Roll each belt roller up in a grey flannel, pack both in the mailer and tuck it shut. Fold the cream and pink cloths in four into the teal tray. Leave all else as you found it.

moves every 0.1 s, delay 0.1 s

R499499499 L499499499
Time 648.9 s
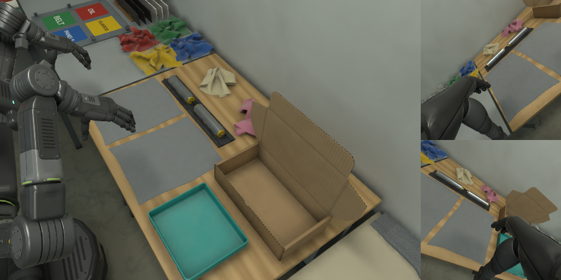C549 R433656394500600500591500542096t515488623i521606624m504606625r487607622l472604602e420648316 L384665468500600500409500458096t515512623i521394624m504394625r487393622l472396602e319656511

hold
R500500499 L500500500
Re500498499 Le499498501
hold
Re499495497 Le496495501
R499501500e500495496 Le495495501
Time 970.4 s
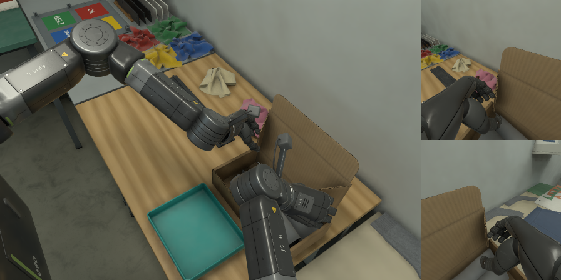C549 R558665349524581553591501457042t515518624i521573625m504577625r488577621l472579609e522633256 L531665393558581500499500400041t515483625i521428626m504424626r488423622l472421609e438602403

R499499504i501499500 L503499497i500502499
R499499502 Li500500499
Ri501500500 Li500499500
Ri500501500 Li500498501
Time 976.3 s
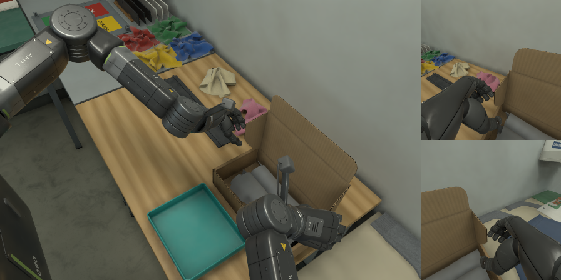C549 R557663335518584552596496473044t515518624i521576625m504577625r488577621l472579609e523629237 L518663397556583493481504402044t515483625i521424625m504424626r488423622l472421609e423597413

R494489494493491497500t500499501i500501501r500501500 L487496501505511502500t500499500r500501500l500501500
R496487500493492496500 L489497504505511502500i500501501m500501500
R496484506492492495500t500498501i500501500m500501500r500502500l500501500 L489498505504510502500t500497500i500502501m500502500r500503500l500503500
R494480512491492495500t500499500 L489499507504510501500t500495499i500502500m500502499
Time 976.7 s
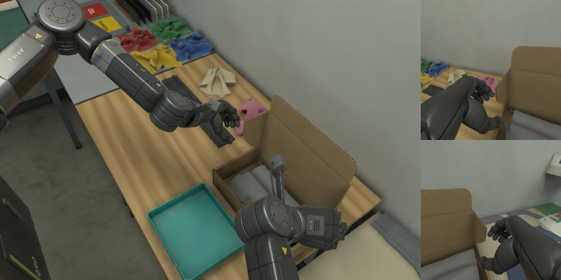C549 R556658334517588545598488486046t515516625i521577626m504577625r488578621l472579609e524625237 L514662398551585490466510406042t515482625i521425626m504425626r488424622l472422609e417595416

R492476517491492494500t500499500i500502500m500502500l500502500 L489499508505511501500t500499500i500502500m500501500r500501500l500501500
R490475520491492493500 L489499509505511501500t500498500i500503500m500501500r500502500l500502500e482495506
R489474522491492492500t500498500i500502500m500502500r500501500l500502500e504484528 L490498509505512500500t500494499i500505499m500502500r500503500l500503500
R489475523491492491500e503482528 L490499510505512500500t500498500i500503500m500503500
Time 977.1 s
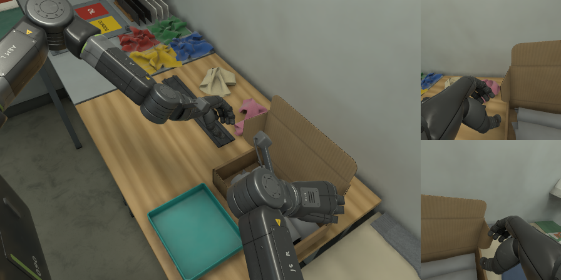C549 R552648341521591535597478500049t515515625i521579626m504579626r488579621l472581609e525620246 L510662402549586488451516414035t515478624i521429626m504427625r488427622l472425609e409594419

R489475524492492491500i500501500m500502500r500502500l500502500e502482527 L490498510505512500500t500496499i500503499r500503500l500503500
R489480523493492492500m500501500 L491499509504512499500t500502500i500499500m500501500r500501500l500501500
R490482522494492492500t500499500i500501500m500501500 L492499508504512499500t500501500i500501500r500502500l500502500e480507506
R492485522494492492500 L493499508504512499500t500495500i500503500m500502500l500502500
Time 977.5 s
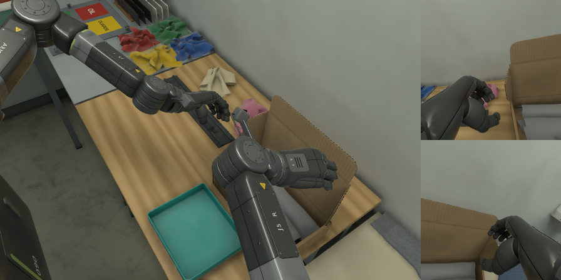C549 R549640351529592527593467514051t515514625i521580626m504580626r488581621l472583609e526613256 L506662406547587485437521426032t515476624i521430625m504429625r488430622l473427609e400595422

R494487522495491492500t500499500r500501500 L493500508504513498500t500499501i500502500m500504500r500503500l500503500
R496489524496490491500i500501500 L493502508504515498500t500497500i500502500m500502500r500502500
R498489526497490489500t500499500m500501500l501501500 L493503508504516497500t500501500i500499500r500501500l500501500
R500491527498490489500 L494503508504516497500t500498500i500501500m500501500r500501500l500501500
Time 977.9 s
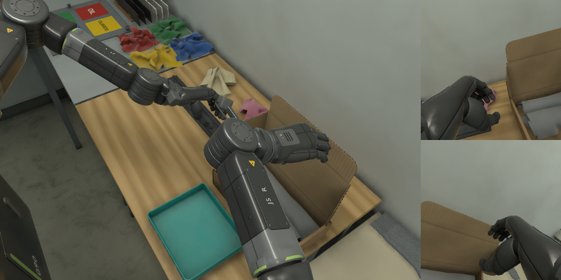C549 R547635362537589526585456529053t515513625i521581626m504581626r488581621l472583609e525610264 L503663410546587481423527442026t515474624i521433625m504432625r488432622l473430609e392597423

R501491527498490489500t500499500i500501500r500501500e497494514 L494505507504515497500t501493498i500503499m500503499r500502500l500502500
R501492524499491490500e497494513 L494504506504514497500t500498500i500502500m500503500
R501493520500492491500t500499500m500501500l500501500 L495503505503512497500t500496500i500502500m500501500r500502500l500502500
R501496515499493493500 L496502504502509498500t499504501i500498501r500501500l500501500
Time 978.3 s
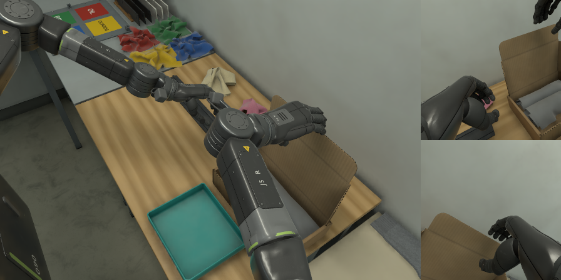C549 R548632373546584529573446541054t515512625i521582626m504582625r488582621l473584609e524608270 L501665413545586476415533460021t515470624i521435625m504434625r488434622l473432609e388599424

R501495510500496495500 L497500502501506499500t500501500i501500500m500501500r500501500l500501500
R500497504500498498500 Lt500493498i500504499m500504499
Lt500501500i501500500m500499500
L500499498t500496500i500502500m500501500
